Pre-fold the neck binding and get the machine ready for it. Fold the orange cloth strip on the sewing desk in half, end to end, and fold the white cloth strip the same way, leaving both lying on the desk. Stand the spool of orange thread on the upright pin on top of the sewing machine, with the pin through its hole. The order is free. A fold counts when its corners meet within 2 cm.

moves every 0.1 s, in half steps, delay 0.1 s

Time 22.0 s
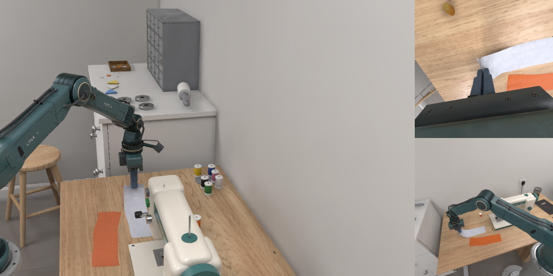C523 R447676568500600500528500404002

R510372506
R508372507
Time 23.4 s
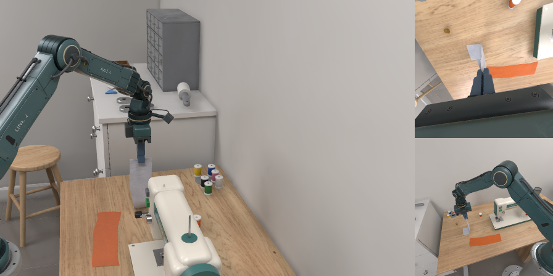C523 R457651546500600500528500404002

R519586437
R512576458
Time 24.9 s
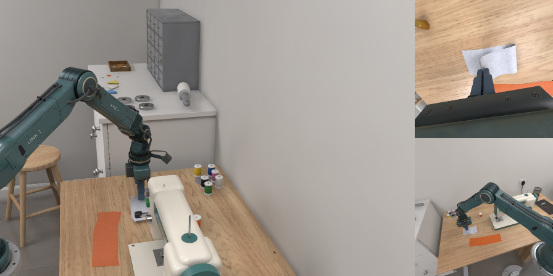C523 R454682555500600500528500404002

R499500502
hold
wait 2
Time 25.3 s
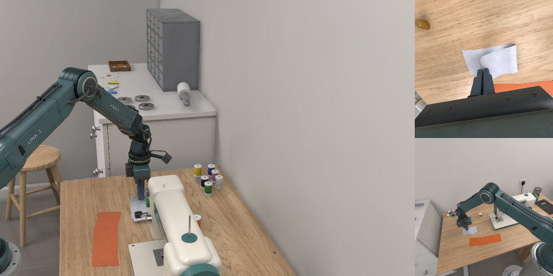C523 R454682556500600500528500404002

R503508515
R506518531
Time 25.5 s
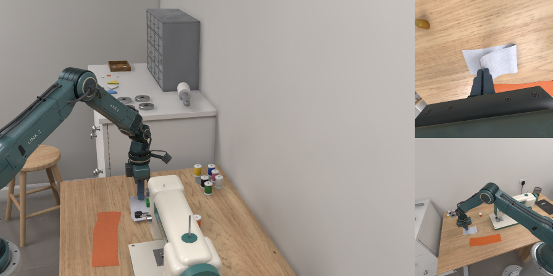C523 R454682556500600500528500404002

R507530533
R506532526501500498500
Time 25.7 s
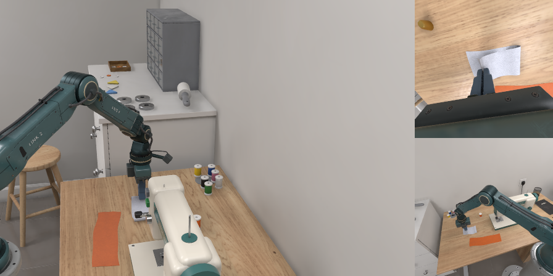C523 R455684559500600500528500404002

R505530512
R503524502
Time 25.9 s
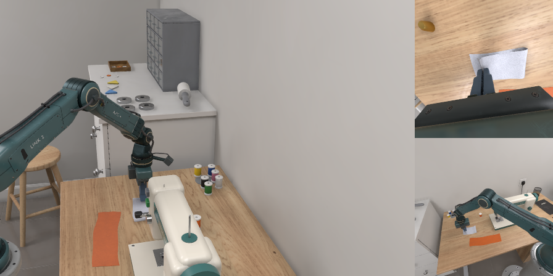C523 R455688561500600500528500404002

R503518495
hold
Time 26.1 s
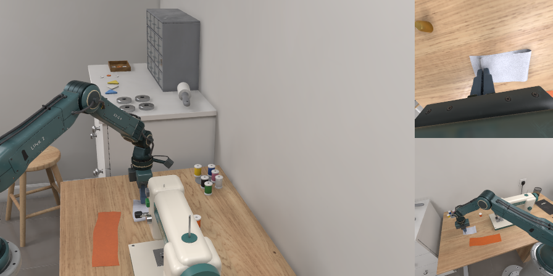C523 R456690561500600500528500404002

hold
hold
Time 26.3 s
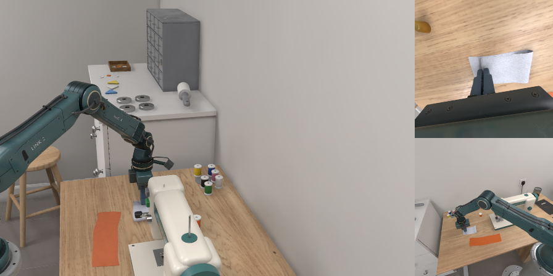C523 R456690561500600500528500404002

R500498500500500500530
hold
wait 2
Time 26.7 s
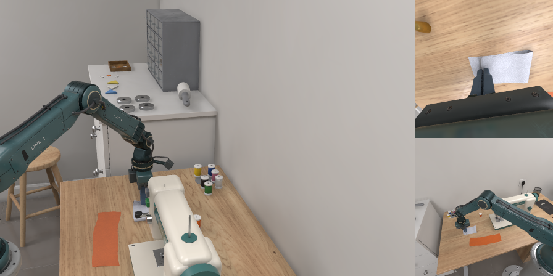C523 R456690561500600500528500404015

hold
hold
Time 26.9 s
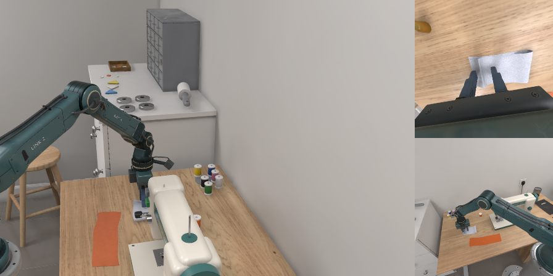C523 R456690561500600500528500404032

R500496500
R494478494500502500500
R485456485500506500500
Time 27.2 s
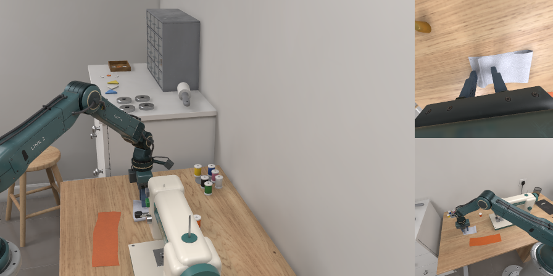C523 R456690561500600500528500404032

R469446469500510500500
R454454451499512502500
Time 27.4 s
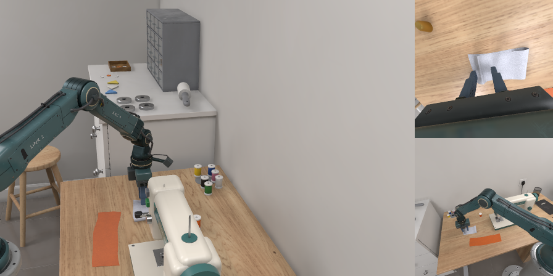C523 R455686560500600500527500404032

R439472437499512502500
R431488427500512500500
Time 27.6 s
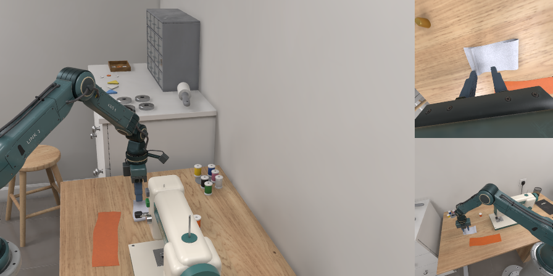C523 R451682556500600500523500403032

R427500425500512500500
R431506427500512500500
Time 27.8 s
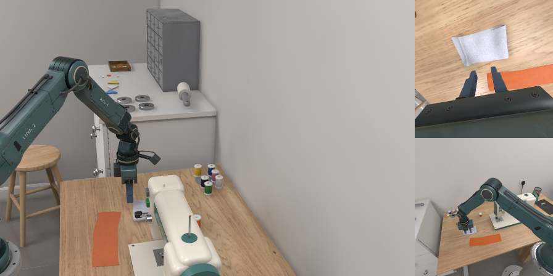C523 R443680547500600500518500402032

R443516441499510502500
R459524459499508502500
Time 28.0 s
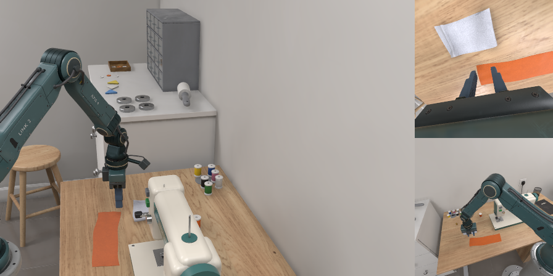C523 R436681540500600500514500401032

R478520478
R491510491
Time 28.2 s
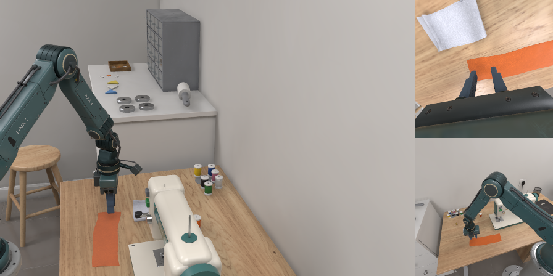C523 R433683537500600500512500401032

hold
hold
